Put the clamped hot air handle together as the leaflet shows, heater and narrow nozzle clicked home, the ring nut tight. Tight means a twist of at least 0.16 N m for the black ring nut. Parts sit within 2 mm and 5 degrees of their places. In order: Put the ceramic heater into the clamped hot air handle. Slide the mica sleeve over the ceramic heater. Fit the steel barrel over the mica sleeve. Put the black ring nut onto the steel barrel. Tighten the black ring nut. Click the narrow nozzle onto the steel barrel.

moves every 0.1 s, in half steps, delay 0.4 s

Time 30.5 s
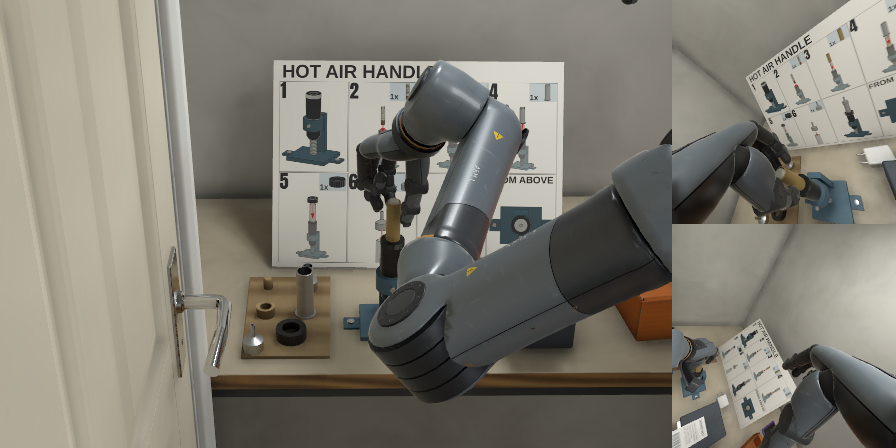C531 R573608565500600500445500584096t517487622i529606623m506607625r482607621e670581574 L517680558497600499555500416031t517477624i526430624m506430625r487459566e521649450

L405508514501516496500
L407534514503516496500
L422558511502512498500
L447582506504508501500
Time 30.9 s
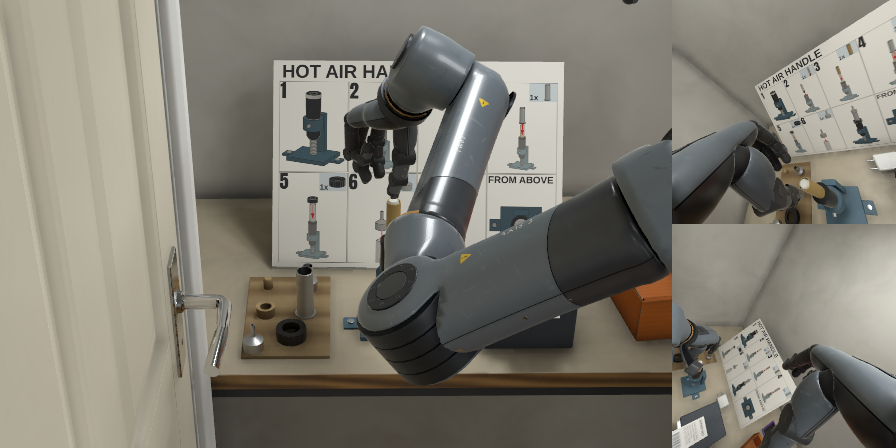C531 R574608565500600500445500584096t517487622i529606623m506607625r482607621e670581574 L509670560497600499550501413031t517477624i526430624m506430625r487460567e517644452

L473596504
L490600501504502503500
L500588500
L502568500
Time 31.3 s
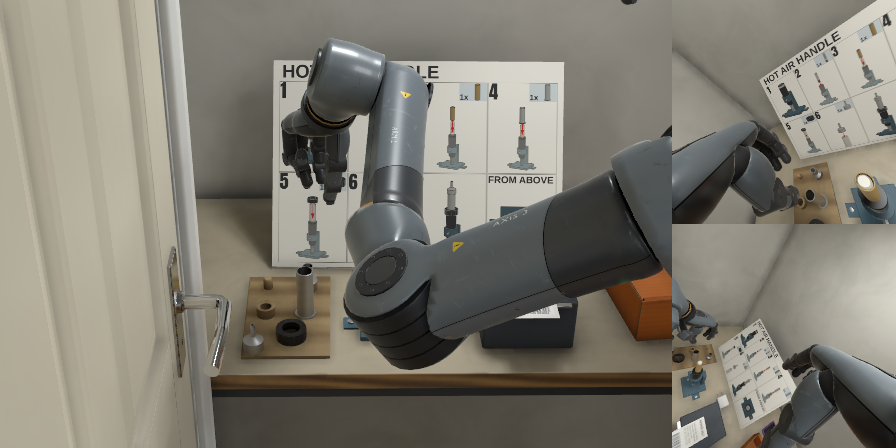C531 R573608565500600500445500584096t517487622i529606623m506607625r482607621e670581574 L490678562500600500541500409031t517477624i526430624m506430625r487460567e517643452

L502542500502500500500
L502520498502500500500
hold
hold
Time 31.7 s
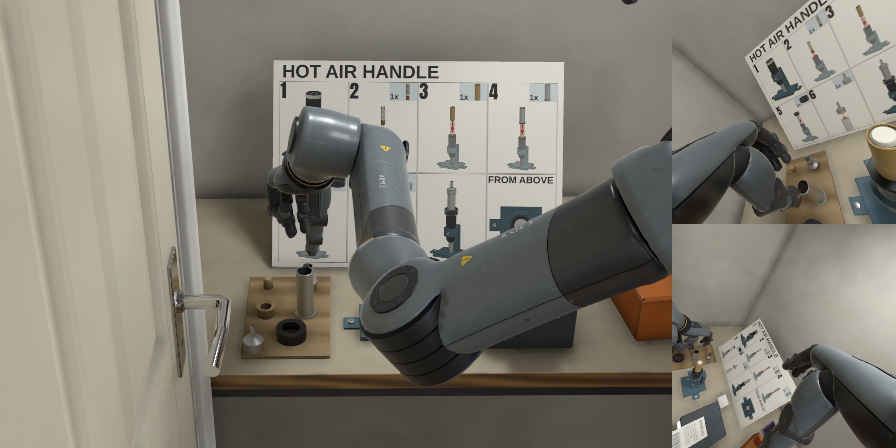C531 R573608565500600500445500584096t517487622i529606623m506607625r482607621e670581574 L488698562499600502539502408031t517477624i526430624m506430625r487460567e521648453

hold
hold
L498516498
L497532495502500500500
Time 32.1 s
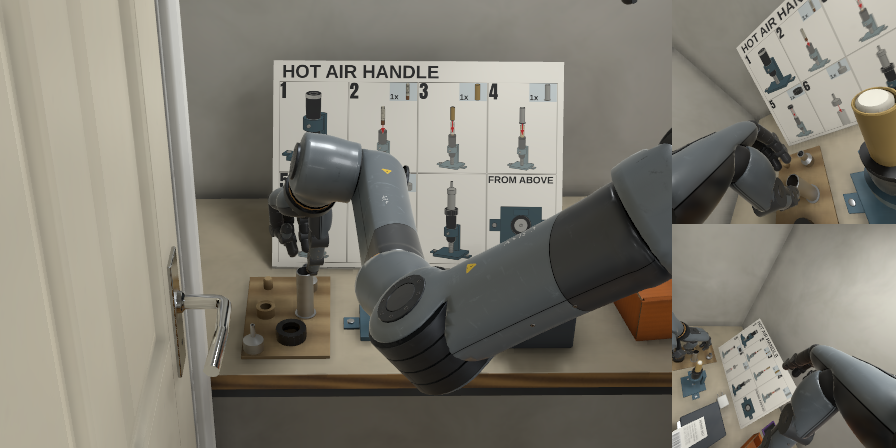C531 R573608565500600500445500584096t517487622i529606623m506607625r482607621e670581574 L488702562499600503539503408031t517477624i526430624m506430625r487460567e522649452

L499540496
L498536498
L500522500
hold
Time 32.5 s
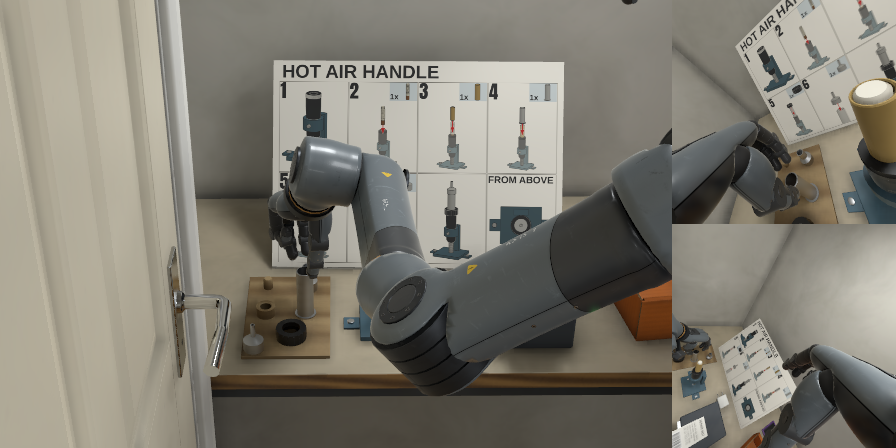C531 R573608565500600500445500584096t517487622i529606623m506607625r482607621e670581574 L488705562499600503539503408031t517477624i526430624m506430625r487460567e522650452

hold
hold
hold
hold
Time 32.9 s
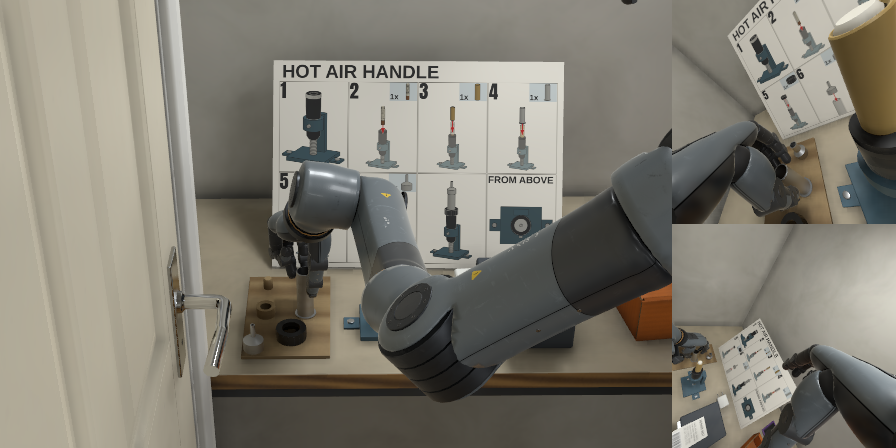C531 R573608565500600500445500584096t517487622i529606623m506607625r482607621e670581574 L487710561498600503539504408031t517477624i526430624m506430625r487460567e524652453

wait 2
Lt500494500i500504500m500505500
hold
Lt500494500m500505500
Lt500495500i500504501m500505500
Lt500495500m500505500
Lt500500499i500505500m500503500
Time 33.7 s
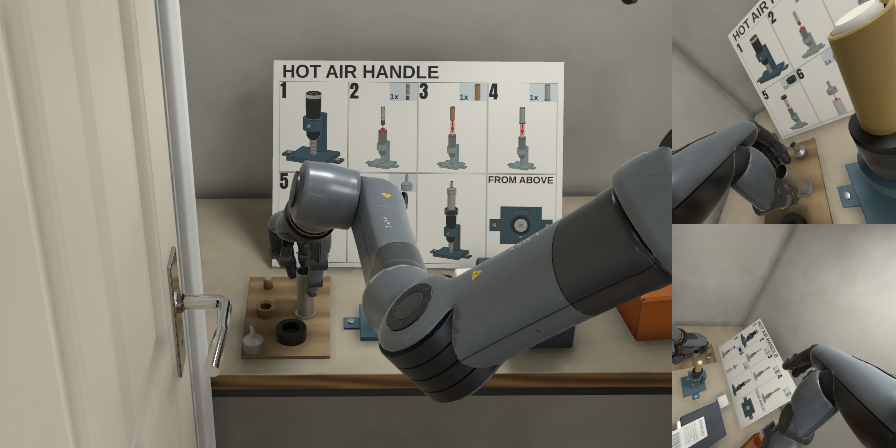C531 R573608565500600500445500584096t517487622i529606623m506607625r482607621e670581574 L487710561498600504539504408024t517473624i525432624m506433625r487460567e524652453

Lt500500499i499507499m500500499
Lt500495499i500503499m500503499
Lt501488498i500503499m500504498r500500498
Lr500500497
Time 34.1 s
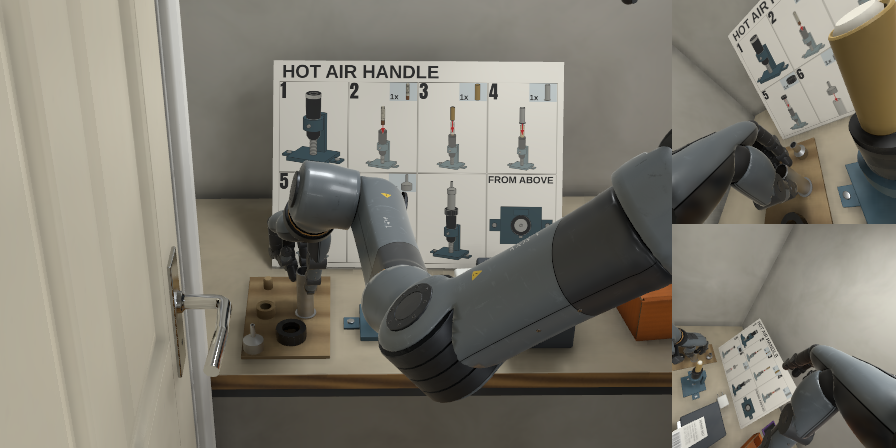C531 R573608565500600500445500584096t517487622i529606623m506607625r482607621e670581574 L487710561498600504539504408017t517470624i525436625m506437625r487460567e524652453

L500490500i500504498m500505498r500500497
L500474500t501489497i500506498m500506498r500500497
L500454500t501490497r500500497e483482491
L500436498r500500497
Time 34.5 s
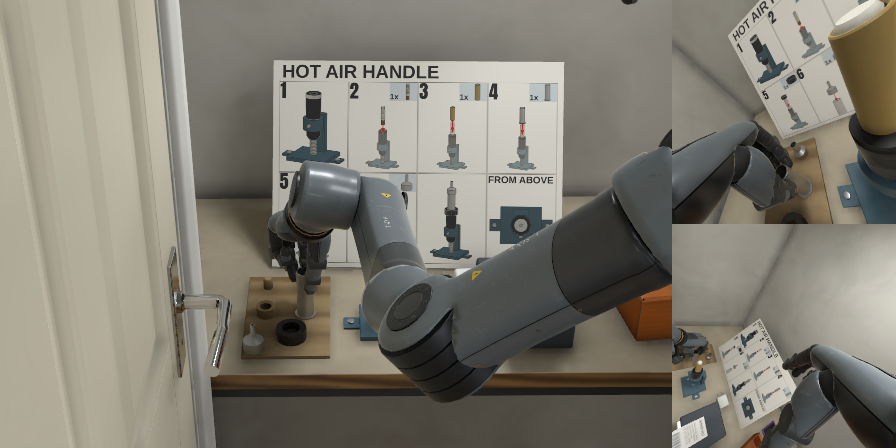C531 R573608565500600500445500584096t517487622i529606623m506607625r482607621e670581574 L487710561498600503539504408015t516469624i525437625m506437625r487459565e524652453

L500420498r500500497
L500404500
L500396500498500500500t502488497r500499497
L500392500
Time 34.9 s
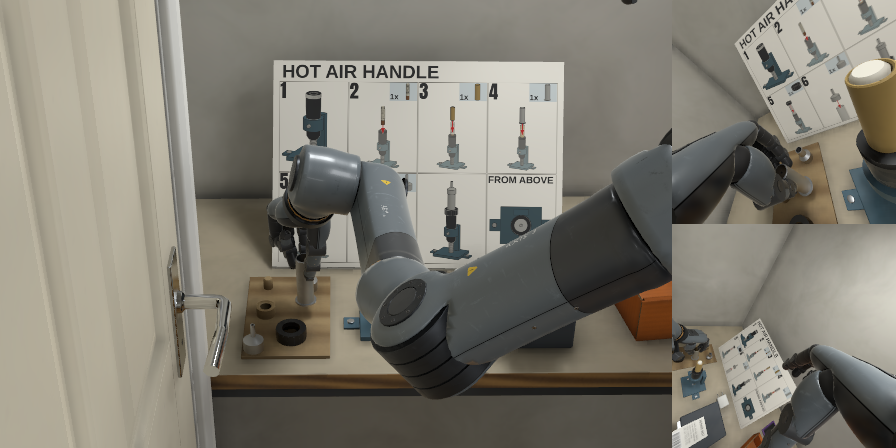C531 R573608565500600500445500584096t517487622i529606623m506607625r482607621e670581574 L487701561498600504539504408015t516469624i525437625m506438625r487459561e521649451

L508396499t502487497m500506498
L523400495t501486496i499507498m500507497r500499499
L546414493
L572438489r500499499
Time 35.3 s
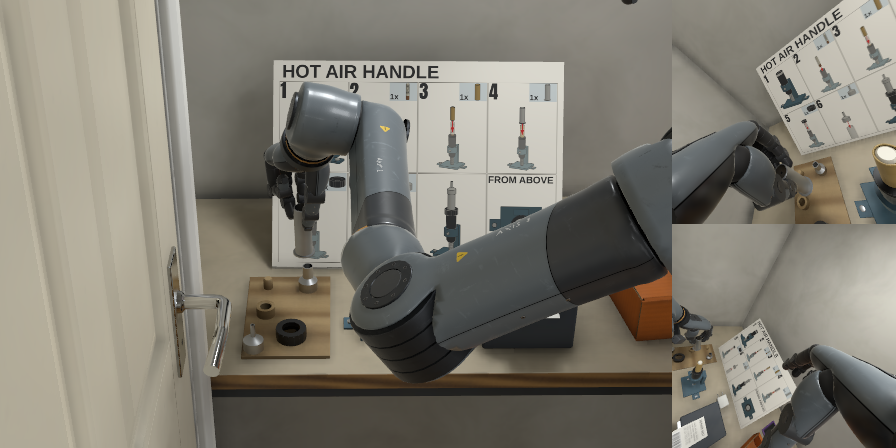C531 R573608565500600500445500584096t517487622i529606623m506607625r482607621e670581574 L487679561498600503539504408015t517469624i525437625m506438625r487459558e516642450

L591464487
L597486488
L586500491
L564504491
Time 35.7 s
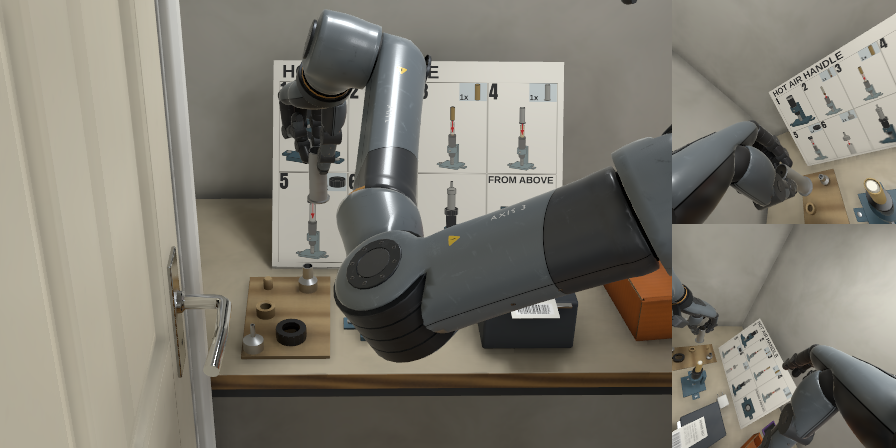C531 R573608565500600500445500584096t517487622i529606623m506607625r482607621e670581574 L499660560498600504539504408015t517469624i525437625m506438625r486457556e514638450

L539502496e502502500
L516500498
hold
hold
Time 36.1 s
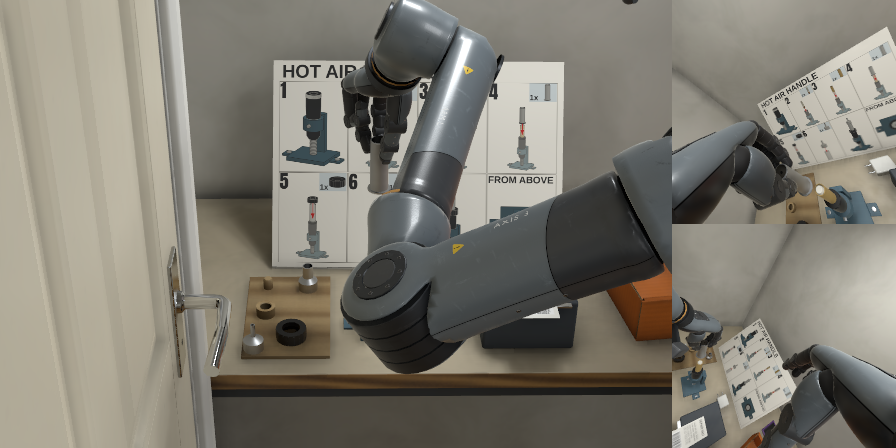C531 R574608565500600500445500584096t517487622i529606623m506607625r482607621e670581574 L515659558498600503539504408015t517469624i525437625m506438625r486457556e516642449

L500500500
hold
hold
L500502500
L498508500
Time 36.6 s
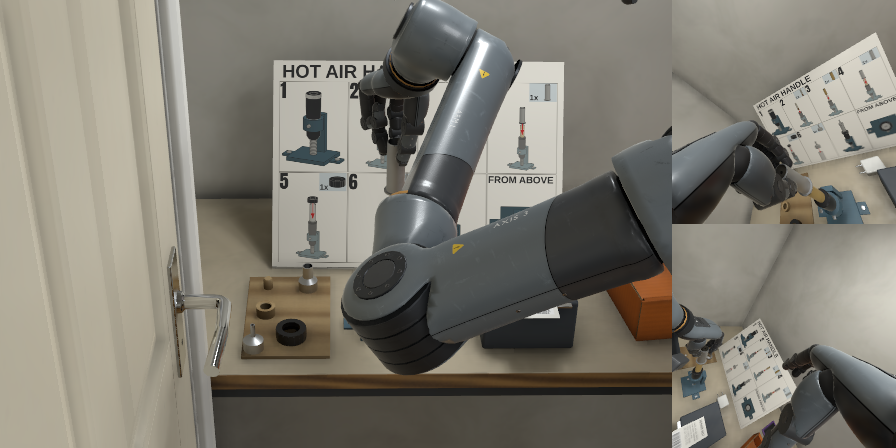C531 R573608565500600500445500584096t517487622i529606623m506607625r482607621e670581574 L517659558499600503539503408015t517469624i525437625m506438625r486457556e515641449

L498510500498500502500
L498510500
L498510500
L500510498
L500510498
L500510500
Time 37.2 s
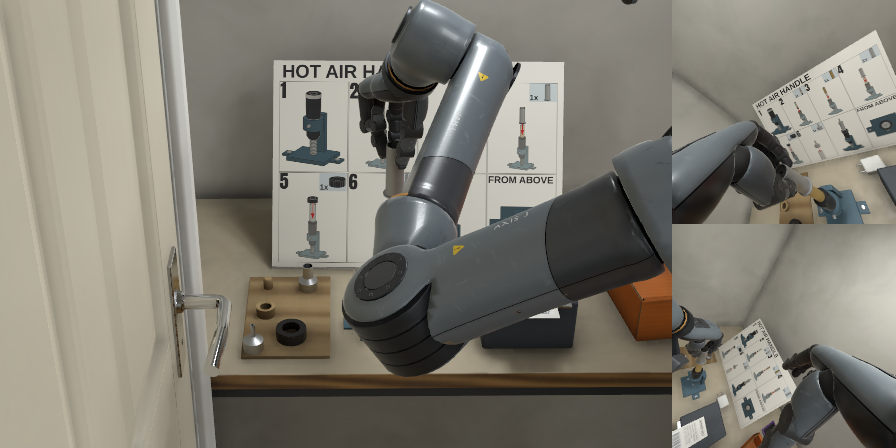C531 R573608565500600500445500584096t517487622i529606623m506607625r482607621e670581574 L517661558498600502539503408015t517469624i525437625m506438625r486457556e516642449

L500510500
L500510500
L500510500
L502510500
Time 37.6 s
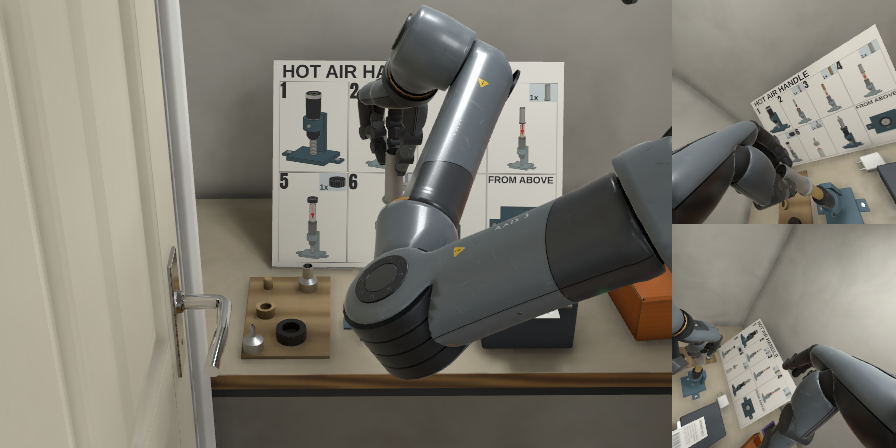C531 R573608565500600500445500584096t517487622i529606623m506607625r482607621e670581574 L516663558498600502539503408015t517469624i525437625m506438625r486457556e516642449

L502510500
L500510500
L500510500
L500510500
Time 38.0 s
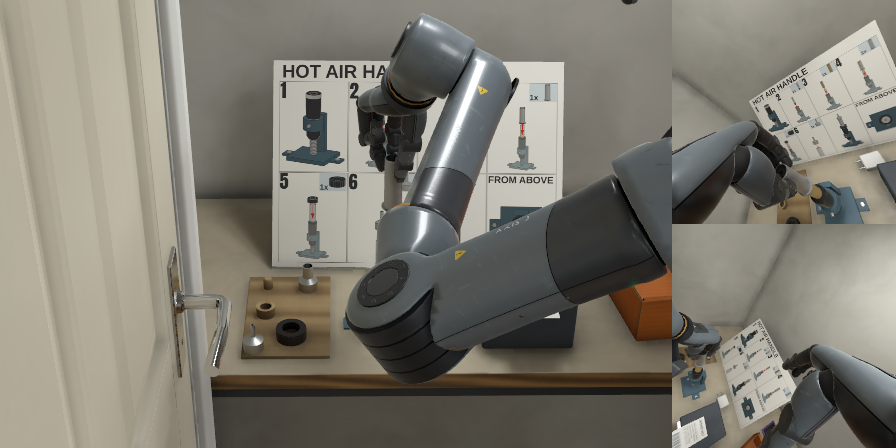C531 R573608565500600500445500584096t517487622i529606623m506607625r482607621e670581574 L516666558498600502539503408015t517469624i525437625m506438625r486457556e517643448

L500510500
L500510500
L500512500
L500512500
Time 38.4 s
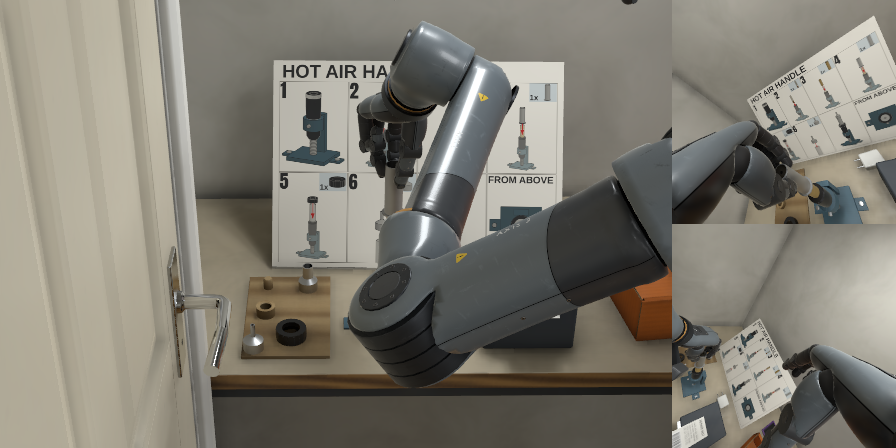C531 R573608565500600500445500584096t517487622i529606623m506607625r482607621e670581574 L517668558498600502539503408015t517469624i525437625m506438625r486457556e517644448

L500510500
L502508500
L502510500
L500510500
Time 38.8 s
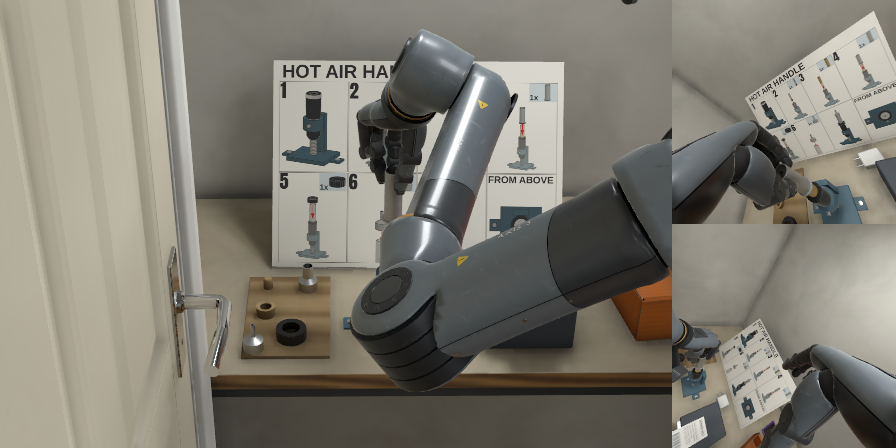C531 R573608565500600500445500584096t517487622i529606623m506607625r482607621e670581574 L516671558498600502539503408015t517469624i525437625m506438625r486457556e518645447

L500510500
L500510500
L500512498
L500510498
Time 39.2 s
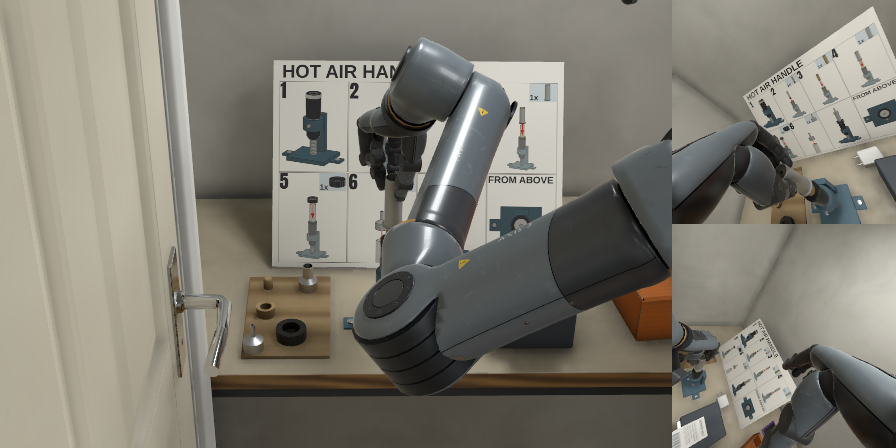C531 R573608565500600500445500584096t517487622i529606623m506607625r482607621e670581574 L517673558498600502539503408015t517469624i525437625m506438625r486457556e518646447

L500510500
L500510502
L500510500
L500510500
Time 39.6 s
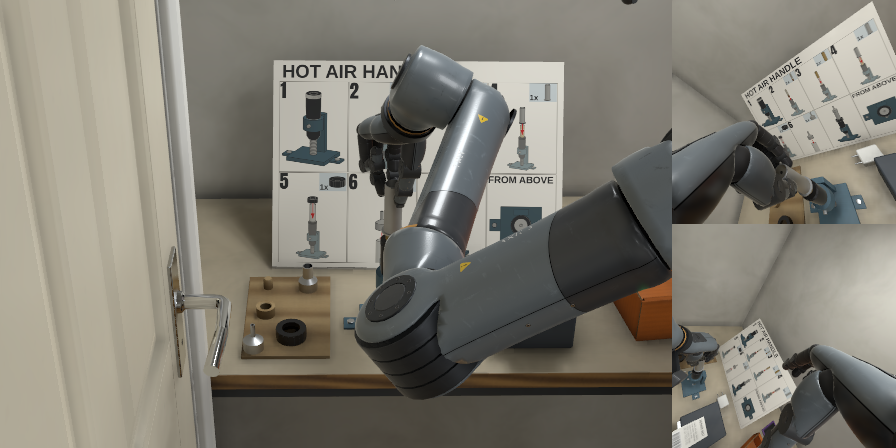C531 R573608565500600500445500584096t517487622i529606623m506607625r482607621e670581574 L517675558498600502539502408015t517469624i525437625m506438625r486457556e519646447

L500510500
L500498500
L500498500
hold
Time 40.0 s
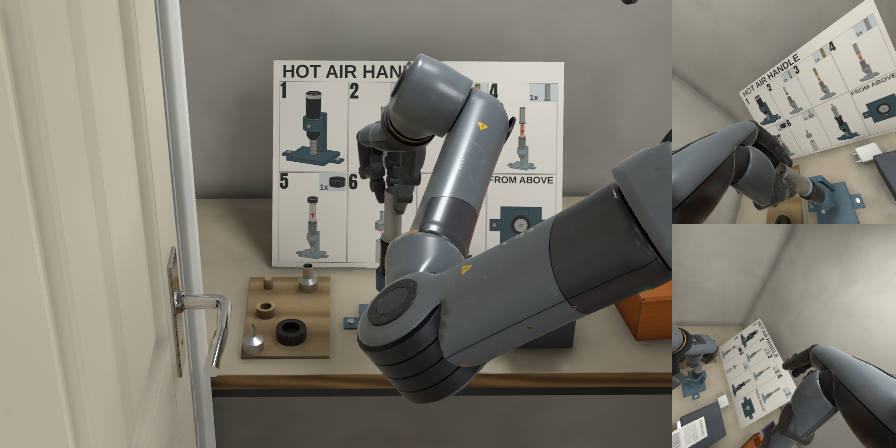C531 R573608565500600500445500584096t517487622i529606623m506607625r482607621e670581574 L516677558498600502539503408014t517469624i525437625m506438624r486457556e519647446

hold
hold
hold
Lt501489497i500504499m500506498
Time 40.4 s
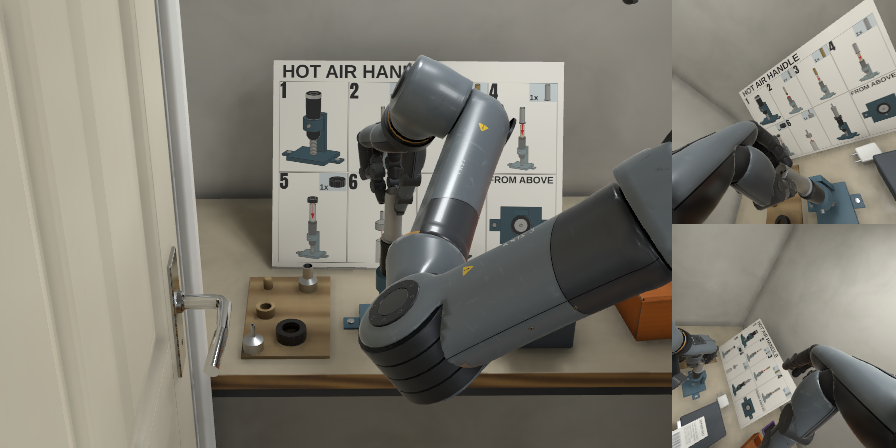C531 R573608565500600500445500584096t517487622i529606623m506607625r482607621e670581574 L516677558498600502539503408014t516469624i525437625m506438624r486457556e519647447

Lt500496499i500502500m500502499
Lt500501500i500499500m500499500
Lt500501500i500499500m500499500
Lt500502500i500498500m500498500
Lt500502500i500498500m500498500
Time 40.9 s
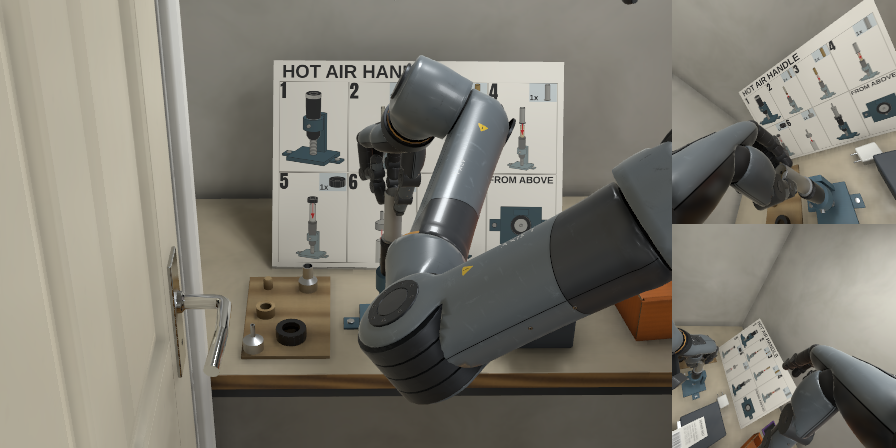C531 R573608565500600500445500584096t517487622i529606623m506607625r482607621e670581574 L516677558498600502539503408015t516469624i525437625m506438624r486457556e519647447

Lt500506500i501495500m500494500r500501502
Lt500510500i501490500m500490500r500501505
Lt501513500i501487500m500487500r500503506
Li501491500r500502506
Lt500505500r500501505
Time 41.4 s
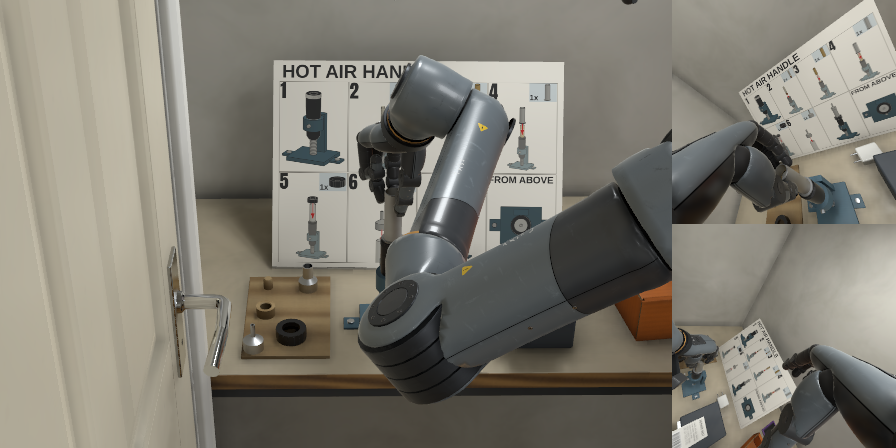C531 R573608565500600500445500584096t517487622i529606623m506607625r482607621e670581574 L516677558498600502539503408021t516472624i525434625m506435625r486457556e519647447

Lr500500504
hold
hold
L500496498
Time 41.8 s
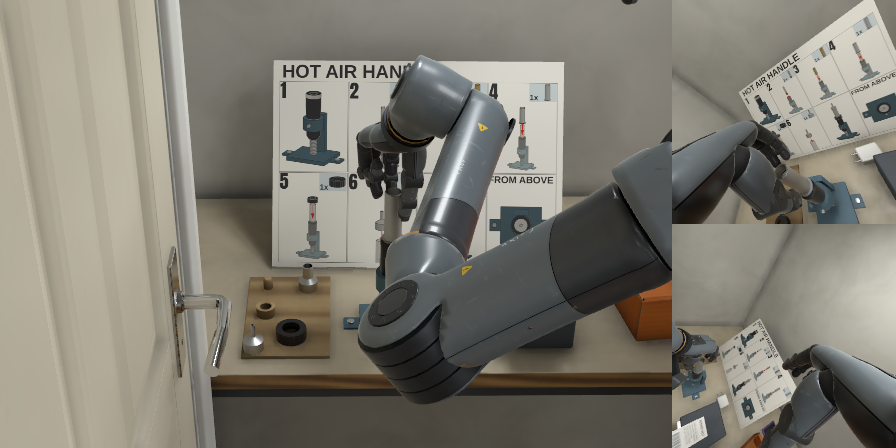C531 R573608565500600500445500584096t517487622i529606623m506607625r482607621e670581574 L516677558498600502539503408047t517485624i526421625m506421625r487460563e519647447

L500478498
L496458497
L475448494
L449454486
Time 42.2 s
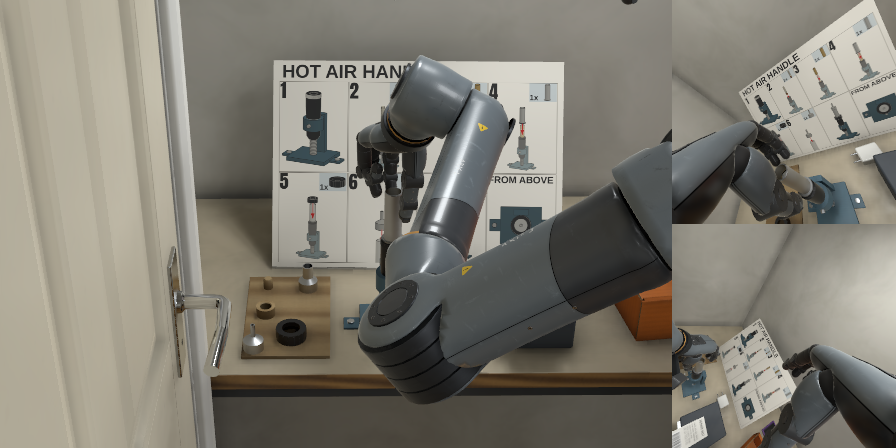C531 R573608565500600500445500584096t517487622i529606623m506607625r482607621e670581574 L516677558498600502539503408048t517486624i526421625m506421625r487460566e519647446

L422476478498500498500
L407506474
L405534474498498498500
L412552477
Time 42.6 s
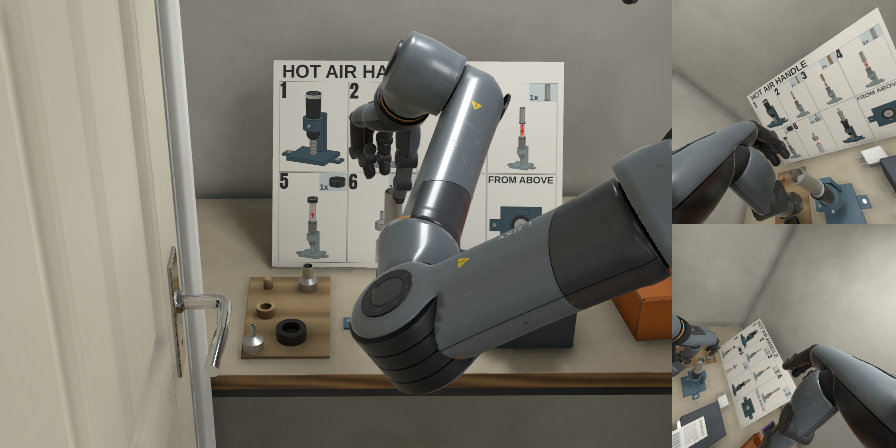C531 R574608565500600500445500584096t517487622i529606623m506607625r482607621e670581574 L511667556498600502539503408048t517486624i526421625m506421625r487460566e516643446

L432574482498500498500
L451590489
L471602494
L486604498
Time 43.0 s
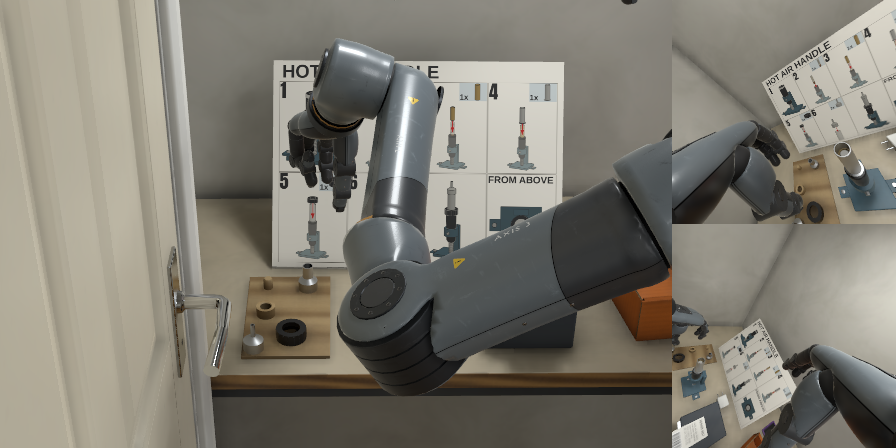C531 R573608565500600500445500584096t517487622i529606623m506607625r482607621e670581574 L491673551500600501540501408048t517486624i526421625m506421625r487460566e515641441

L498606500
L502600500
L504578501
L504554501
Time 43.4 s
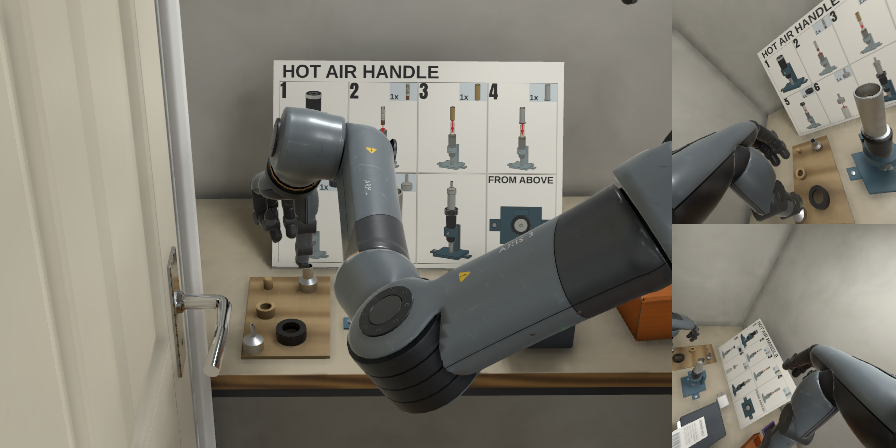C531 R573608565500600500445500584096t517487622i529606623m506607625r482607621e670581574 L484694549501600500540500408048t517486624i526421625m506421625r487460566e518646441

L502526500
L502508500
L500500500
hold
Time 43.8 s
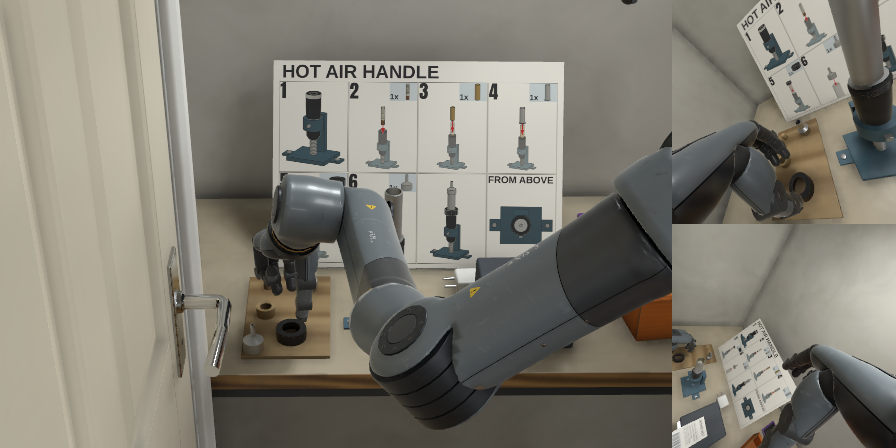C531 R573608565500600500445500584096t517487622i529606623m506607625r482607621e670581574 L484711549500600500540500408048t517486624i526421625m506421625r487460566e522651443

hold
L496516497
L494532497
L496540497
L500534500
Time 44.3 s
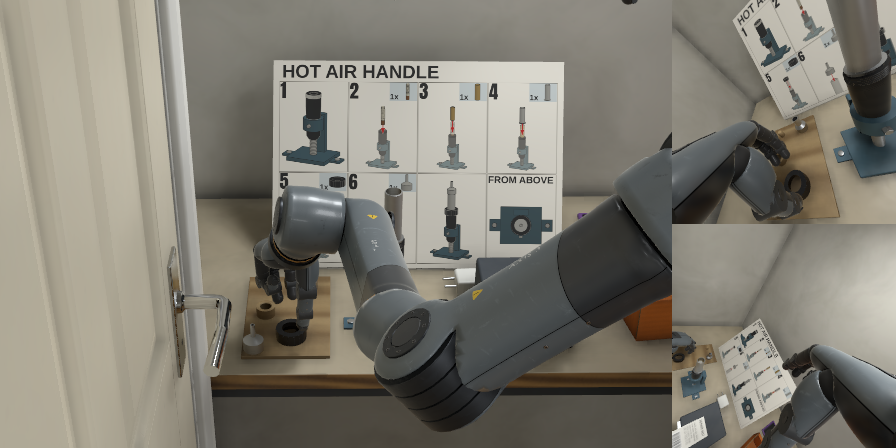C531 R573608565500600500445500584096t517487622i529606623m506607625r482607621e670581574 L484713549500600500540500408048t517486624i526421625m506421625r487460566e523652443

L500520500
L500506500
hold
hold
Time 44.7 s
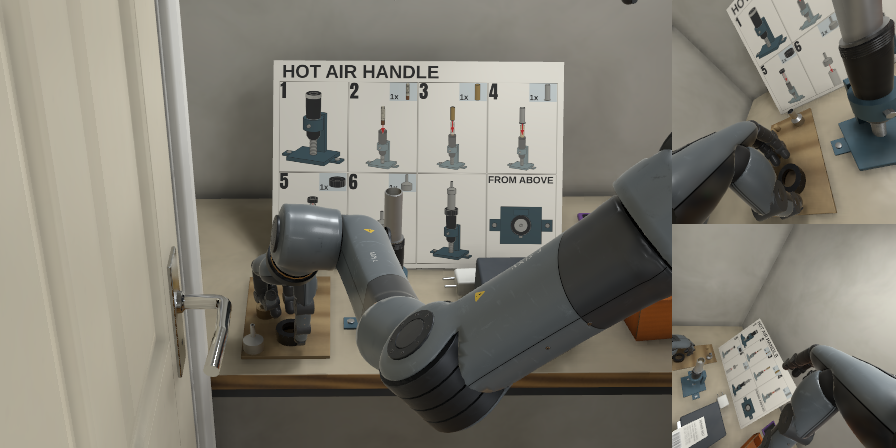C531 R573608565500600500445500584096t517487622i529606623m506607625r482607621e670581574 L483720548500600500540500408048t517486624i526421625m506421625r487460566e524653445

Lt500494500i499506500m500505500
hold
Lt500494500i499506500m500505500
Lt500495500i499506500m500505500
Lt500495500i499506500m500505500
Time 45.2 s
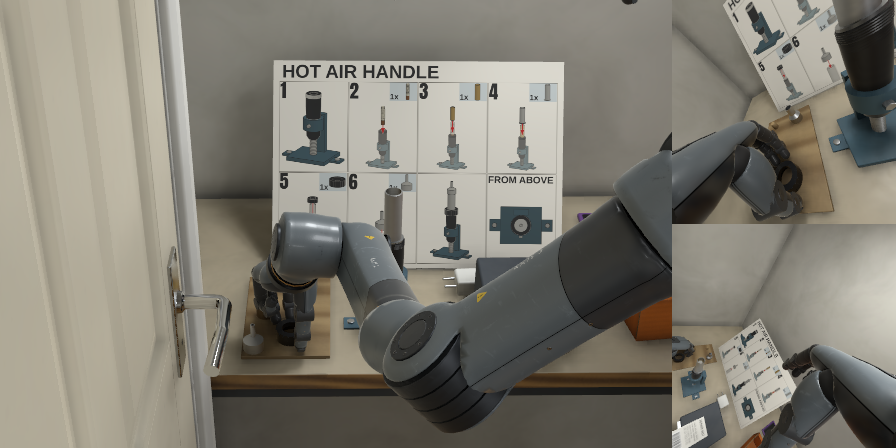C531 R573608565500600500445500584096t517487622i529606623m506607625r482607621e670581574 L483721548500600500540500408046t517485624i526422625m506422625r487460566e524654445

Lt500500499i500501500m500505500
Lt501495499i500503499m500501499
Lt501488497i500506498m500503498r500499498
Lt502483497i499508498m500505498r500500497
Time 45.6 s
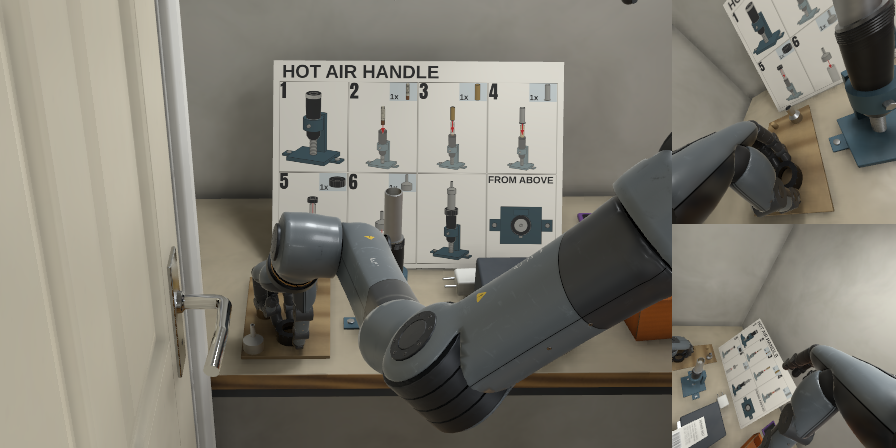C531 R573608565500600500445500584096t517487622i529606623m506607625r482607621e670581574 L483721548500600500540500408034t516480624i526429625m506428625r487460566e524654445

Lr500500497
L502488500i499508498m500506498r500500497
L500470500i499509498r500500497
L500444498r500500497e480480485
